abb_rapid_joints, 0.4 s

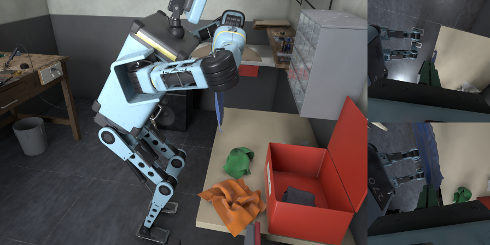R joints 138 29 -81 123 -60 89 7, 328 -61 262, -15 11 -98, 99 1 -15, 2. L joints 140 48 -82 131 122 -93 -3, 331 158 262, -13 -9 -99, 99 0 -13, 2. Torso joints 339. Base. Camera 430 -1146 672, -19 85 -49, 97 22 0
T_ROB_R: MoveAbsJ [138.4,29.3,-80.8,123.3,-60.2,88.9,6.8], vmax, fine, tool0;
T_ROB_R: g_MoveTo 2.0;
T_ROB_L: MoveAbsJ [140.0,47.5,-81.6,130.5,121.9,-93.3,-3.2], vmax, fine, tool0;
T_ROB_L: g_MoveTo 1.7;
Set_torso [338.6];
Set_base [0.0,0.0,0.0];

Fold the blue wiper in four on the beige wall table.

T_ROB_R: MoveAbsJ [134.4,29.8,-85.4,129.3,-65.8,83.4,10.0], vmax, fine, tool0;
T_ROB_R: g_MoveTo 0.0;
T_ROB_L: MoveAbsJ [135.3,48.9,-85.7,136.5,116.1,-88.2,-1.6], vmax, fine, tool0;
T_ROB_L: g_MoveTo 0.0;
Set_torso [336.6];
Set_base [-0.2,0.0,0.0];
